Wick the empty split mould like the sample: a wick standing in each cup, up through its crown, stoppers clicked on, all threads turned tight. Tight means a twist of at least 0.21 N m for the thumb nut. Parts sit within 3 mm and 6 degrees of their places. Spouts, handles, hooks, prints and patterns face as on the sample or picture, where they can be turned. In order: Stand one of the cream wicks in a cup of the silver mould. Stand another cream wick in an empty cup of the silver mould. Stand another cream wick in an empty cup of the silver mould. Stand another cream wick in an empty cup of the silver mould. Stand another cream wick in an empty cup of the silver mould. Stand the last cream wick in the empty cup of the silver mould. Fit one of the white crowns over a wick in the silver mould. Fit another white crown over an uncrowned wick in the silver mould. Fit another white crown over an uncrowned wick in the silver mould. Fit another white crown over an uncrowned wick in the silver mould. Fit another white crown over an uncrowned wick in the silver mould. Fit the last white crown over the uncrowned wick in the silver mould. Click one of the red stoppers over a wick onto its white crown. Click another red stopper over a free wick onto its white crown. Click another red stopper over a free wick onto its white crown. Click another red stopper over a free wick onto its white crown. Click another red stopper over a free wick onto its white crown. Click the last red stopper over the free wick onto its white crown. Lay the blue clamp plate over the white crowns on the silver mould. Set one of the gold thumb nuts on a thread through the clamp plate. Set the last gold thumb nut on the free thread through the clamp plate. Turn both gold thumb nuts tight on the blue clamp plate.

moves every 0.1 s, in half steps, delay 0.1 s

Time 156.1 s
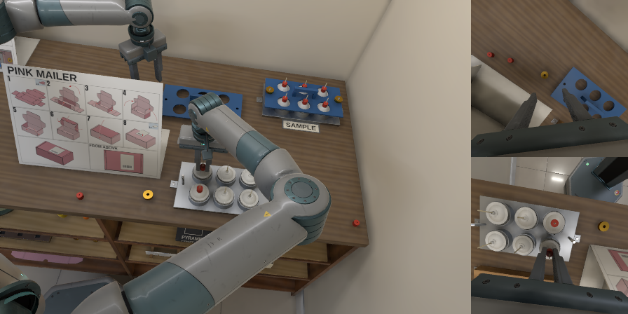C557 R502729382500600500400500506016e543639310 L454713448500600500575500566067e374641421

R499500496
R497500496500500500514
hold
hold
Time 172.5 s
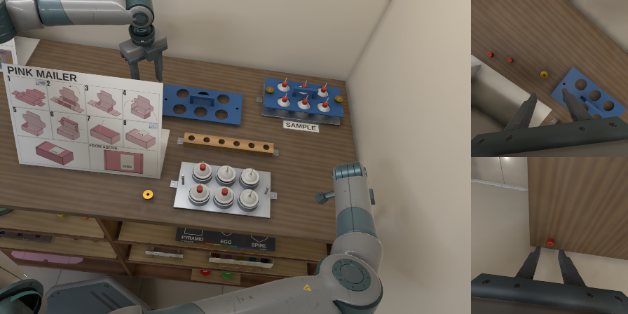C557 R623735347550587497506500600046e558644276 L454713448500600500575500566067e373641421

R498520498
hold
hold
hold
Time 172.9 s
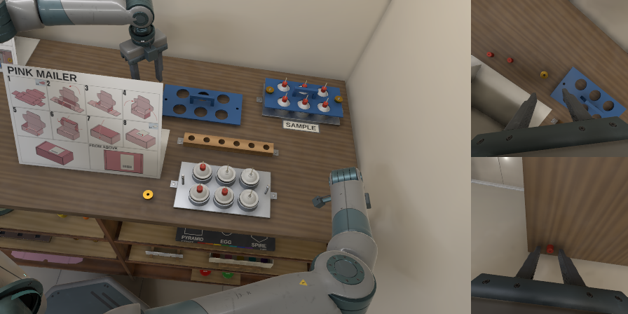C557 R623740347550587497506500600046e558646278 L455713448500600500575500566067e373640421

R496498499500500500460
R496496499500500500460
R496496499500500500460
R498496498500500500484
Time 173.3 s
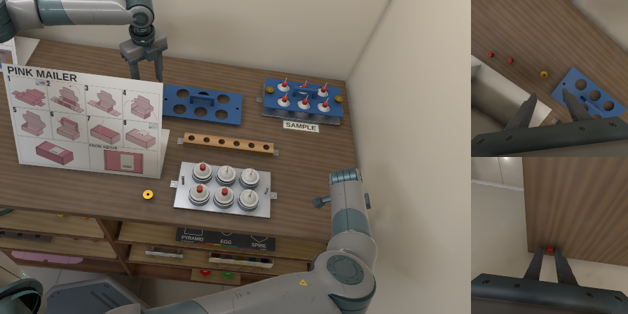C557 R623741347550587497506500600016e558646278 L455713448500600500575500566067e373640421

R498494498
R498482498
R490466500
R466442505500498500500
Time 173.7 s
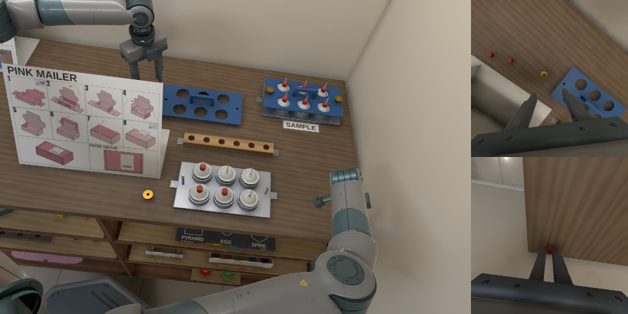C557 R623739347550587497506500600016e558645277 L455713448500600500575500566067e373640421

R436424509500494500500
R405420515500492500500
R379426516500490500500
R363438519498488500500
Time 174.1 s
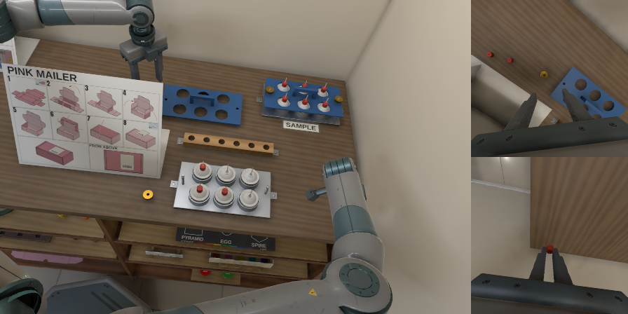C557 R613729349550587499503499600016e560640273 L455713448500600500575500566067e373640421

R355446521498488500500
R352450523498486500500
R350452524500486500500
R350452524500486500500e493474528
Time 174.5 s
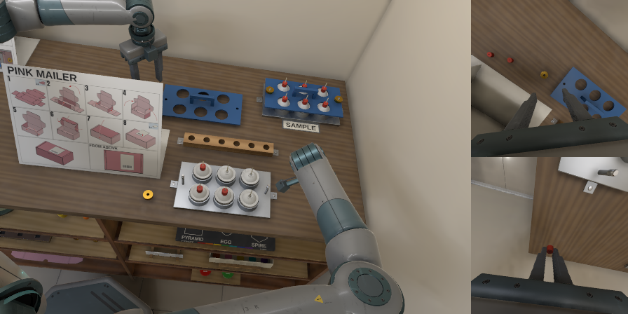C557 R591721353550586502496500600016e560634270 L454713448500600500575500566067e373640421

R347452522500488500500e491472538
R347452522498488502500
R347454522498488502500
R347458522498488502500
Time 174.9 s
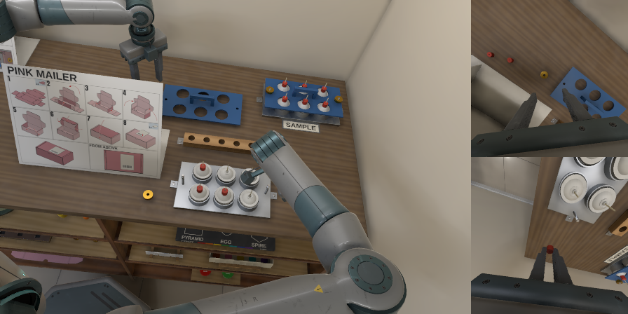C557 R565712357550586506488499599016e559629276 L454713448500600500575500566067e373640421

R351466521498486500500
R367488520500488500500
R391512516500490500500
R427532511
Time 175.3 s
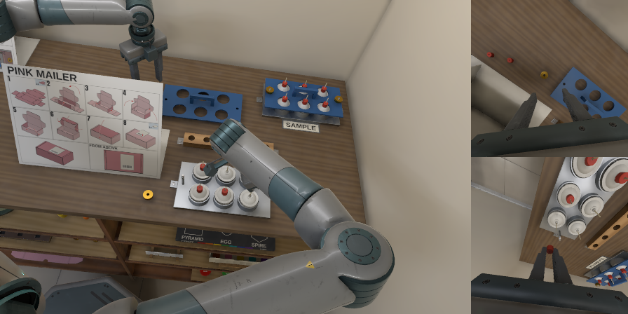C557 R546709360550586509482500598016e557627283 L454713448500600500575500566067e373640421

R460538504e488520533 Le506502499
R482530500
hold
R498504498
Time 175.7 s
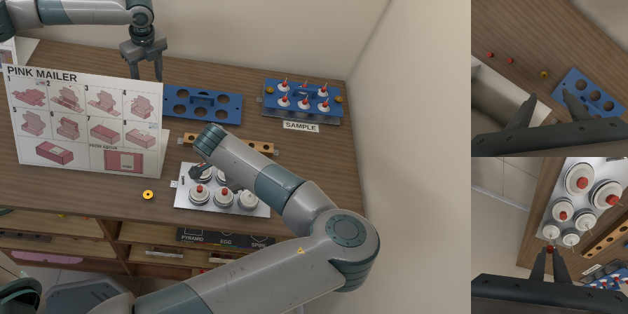C557 R539715361549587510480500598016e555630289 L454713448500600500575500566067e373640421

hold
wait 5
R500500498
hold
hold
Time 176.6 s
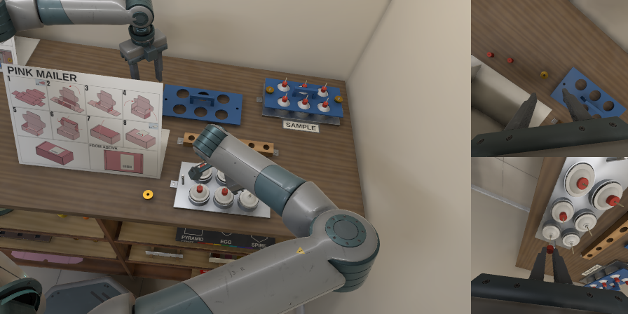C557 R539715361549587510480500598016e555630289 L454713448500600500575500566067e373640421

R498508498
R497518496
R497538496
R498554498
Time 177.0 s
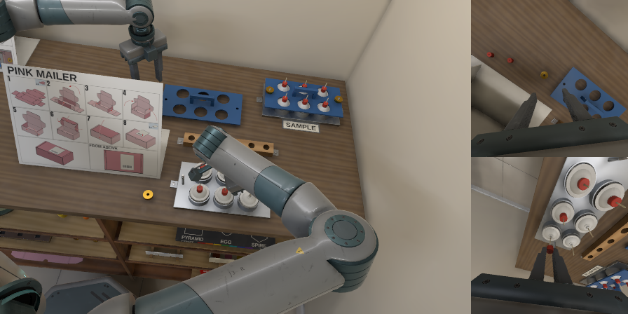C557 R539717361549587510480500598016e555631289 L454713448500600500575500566067e373640421

R498556498
R498548498
R498538498
R498530498
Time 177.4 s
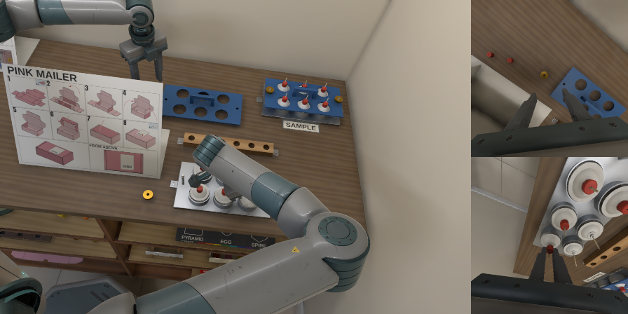C557 R539725361549587510480500598016e554636291 L454713448500600500575500566067e373640421

R498524498
R498526498
hold
hold
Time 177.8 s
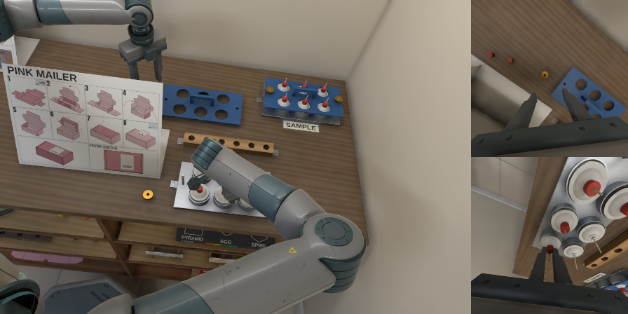C557 R539727361550586511481499598016e554638291 L454712448500600500575500566067e374640421

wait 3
R499520496
R500514498
R498508498
R498502498
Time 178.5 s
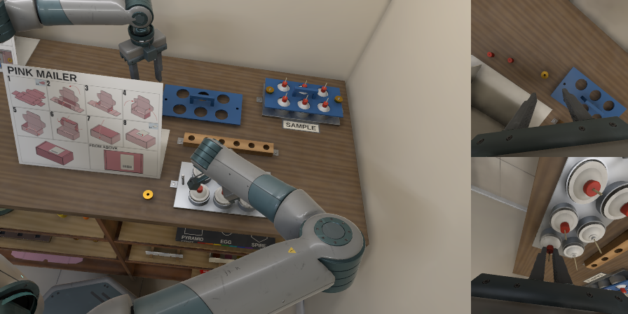C557 R539727361550586510481500598016e554638291 L454713448500600500575500566067e374640421

R498500498
R498500498500498502514 L498496498
L493486497
R499496496500500500500 L485478497500500498500
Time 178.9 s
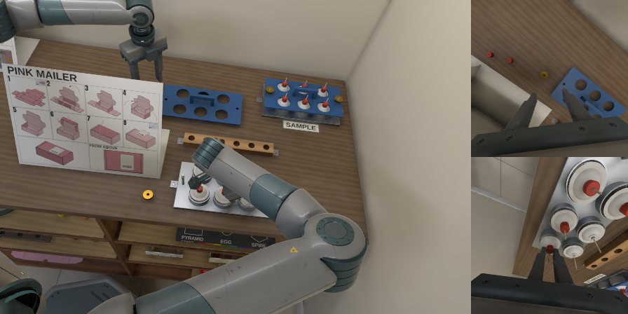C557 R539727361549587510480500598030e554638291 L454713448500600500575500566067e373640421

R497482496 L464476495495500497500
R497464496 L438484496493500493479
R498432498 L409504496488500490500
R501406494500500502500 L389522498485500487500
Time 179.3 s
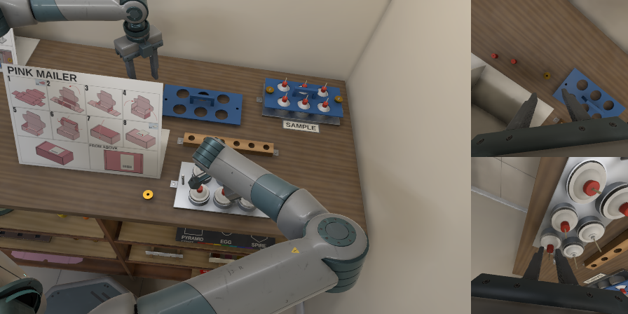C557 R539725361549587510480500598030e554637291 L450710448501600498575500566049e368639422

R508396470499500506500 L377536496483500485500
R523406440496500513500 L375544496483500485500
R536430405494500522500e535452377 L376550494483500487500
R548456380493500528500 L382554493485500487500
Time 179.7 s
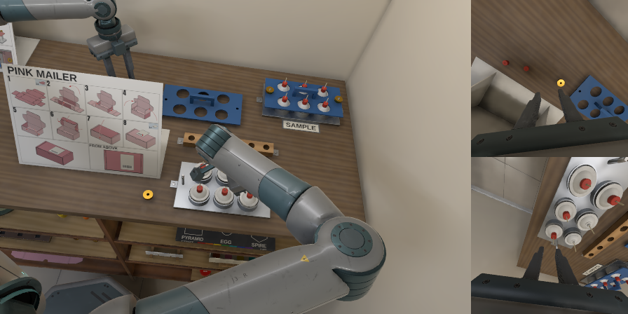C557 R541709356546589509480500598030e558627279 L430716448510599489575500566046e342645421

R555476365494500532500 L396562492485500489500
R555488358494500534500 L413566495488500490500
R555492356493500534500 L442562495
R555494356493500534500 L467550498
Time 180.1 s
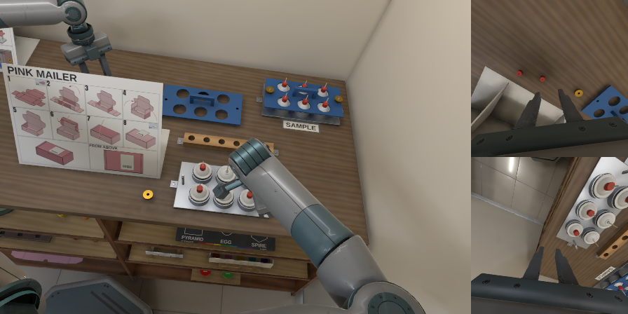C557 R549705335530595507480500598030e562626250 L414725447516597482575500566046e328651418

R555498356493500534500 L484532499
R553502357493502534500
R550514364494502532500
R545530379493500528500
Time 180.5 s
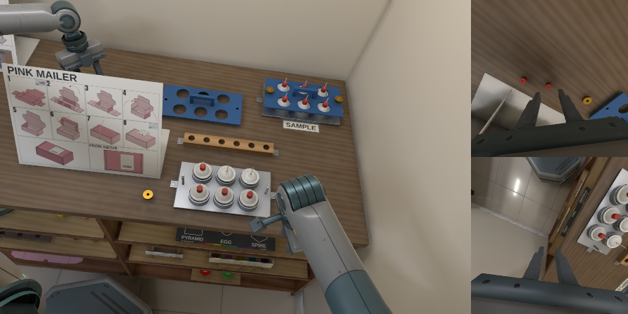C557 R557705316514599503480500598030e561628230 L411731447517597480575500566046e327653417

R531540412496500519500
R518542445496500511500e489510465
R507530474e496502491
R502516489498500502500
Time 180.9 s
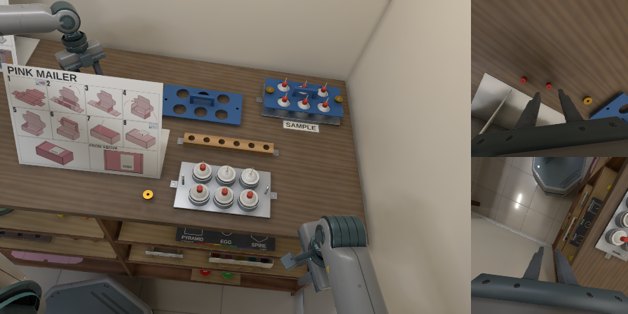C557 R563710300501600501480499598030e557631215 L411731447517597481575500566046e327653417

hold
hold
hold
L498510498
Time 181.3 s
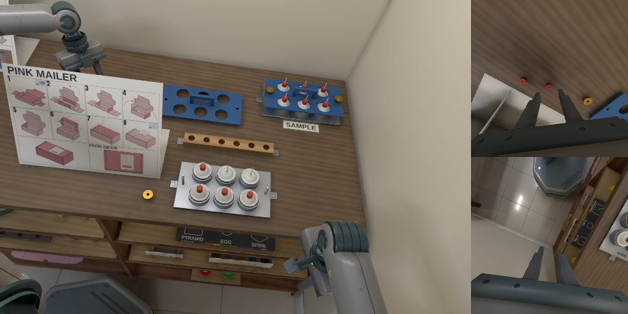C557 R564713299500600500480500598030e557631215 L411731447516597481575500566046e327653417

L498524498
L498542498e512516500
L496550499e510518498
L496548499e510518498
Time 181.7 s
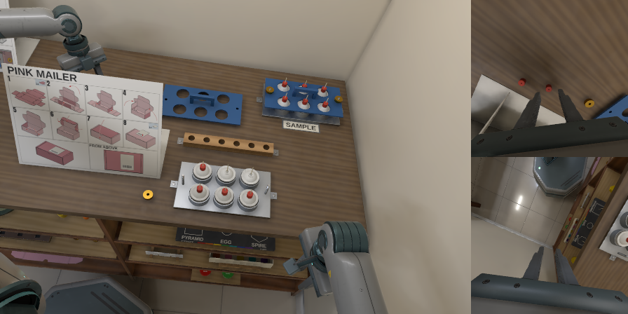C557 R564713299500600500480500598030e557631215 L411735447516597481575501566046e328654417

L496538499e508514498
L498522498e508514498
Le506508499
L500504498
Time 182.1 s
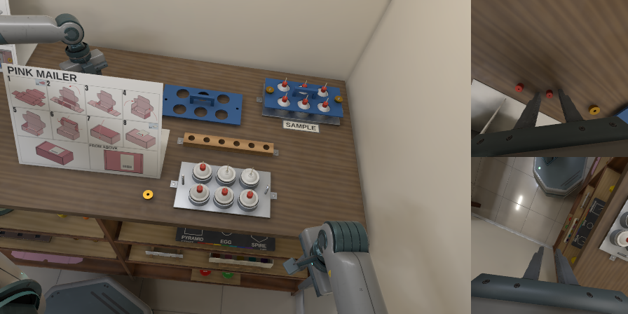C557 R564713299500600500480500598030e557631215 L411741447516597481575500566046e329656416

hold
hold
L498498498500500498460
L498498498500500498460
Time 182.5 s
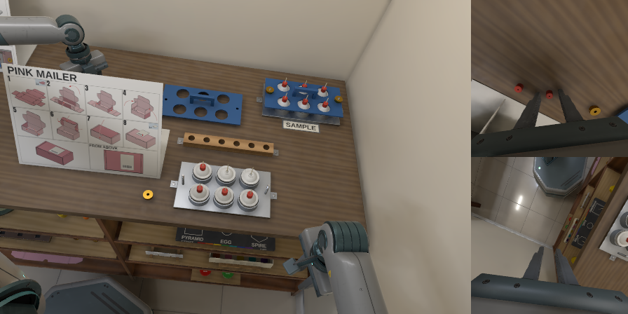C557 R564713299500600500480500598030e557631215 L411741447516597481575500566046e329657416

L498498498500500500460
L498498498500500500484
L500496498
L500484498
L500466500
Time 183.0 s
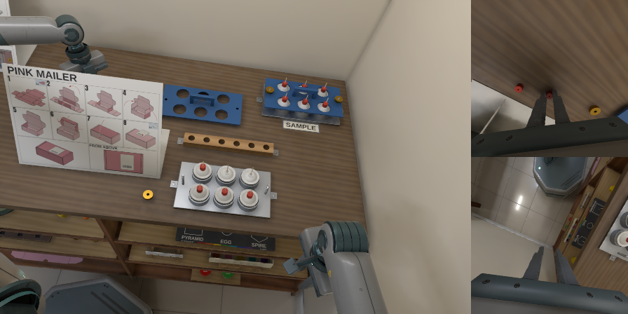C557 R564713299500600500480500598030e557631215 L411741447517597480575500566016e329657416

L504434499
L514406497
L540388494e525456515
L567388491e551452520
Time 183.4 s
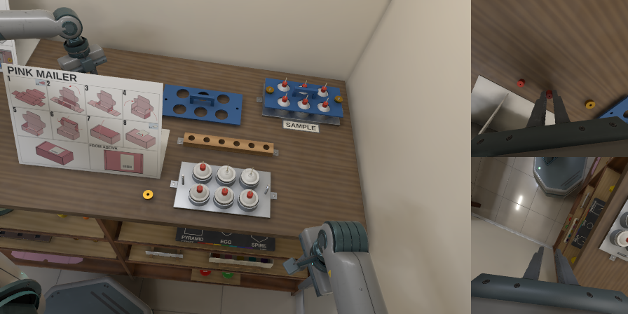C557 R564713299500600500480500598030e557631215 L412731447517597481575500566016e328652417

L599410486
L623436484
L637460483
L643474482
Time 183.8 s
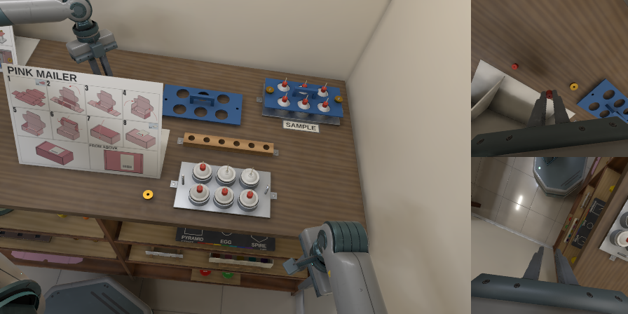C557 R564713299500600500480500598030e557631215 L428718445517597480575501566016e343647421

L647480481
L647482481e644492498
L647484481e649490491
L647484481e651486482
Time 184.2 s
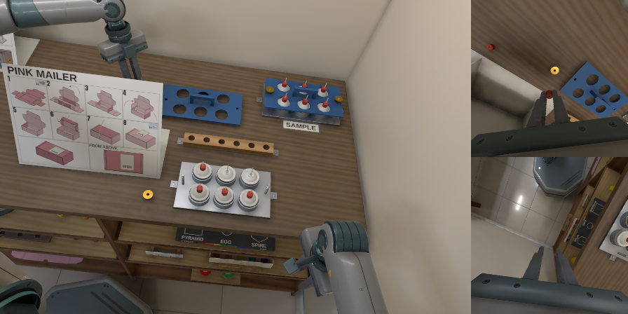C557 R564713299500600500480500598030e557631215 L451715443516597480575501566016e365646421

L647484479
L646484475
L644482467
L640482458
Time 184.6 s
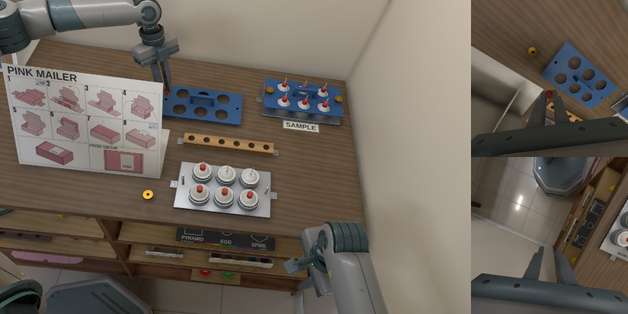C557 R564713299500600500480500598030e557631215 L475713439516597480575501566016e389645416

L636482444
L629484429
L617484413e614486437
L606484399e597484442
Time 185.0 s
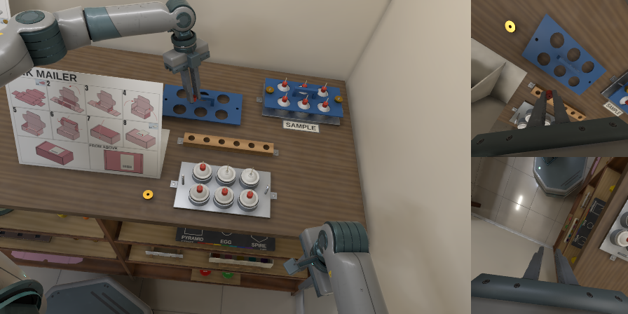C557 R564713299500600500480500598030e557631215 L497710431516597480575501566016e410643407

L592482388
L577482375
L561484366
L548488360
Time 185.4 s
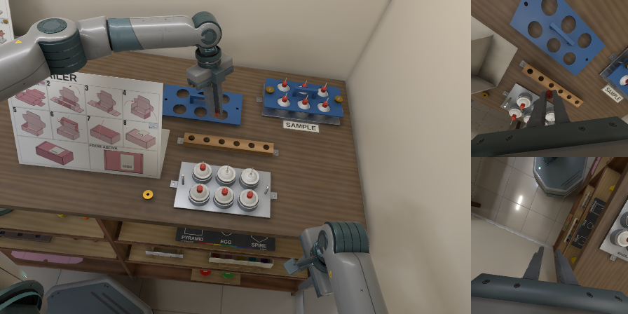C557 R564713299500600500480500598030e557631215 L511708416517597481575500566016e418641402

L538492354
L528500356
L523518369e524516477
L517538391e522520477
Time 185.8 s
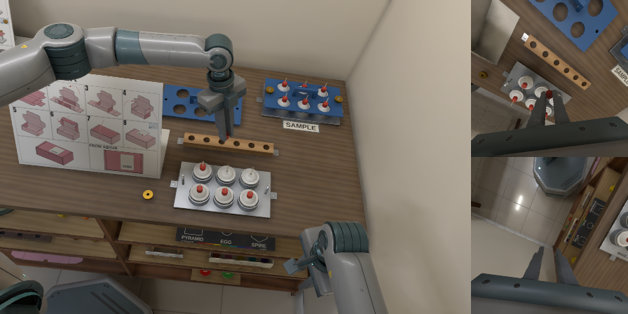C557 R564713299500600500480500598030e557631215 L519707391517597481575500566016e422643399

L508548429e520528480
L502546461
L499532484
hold
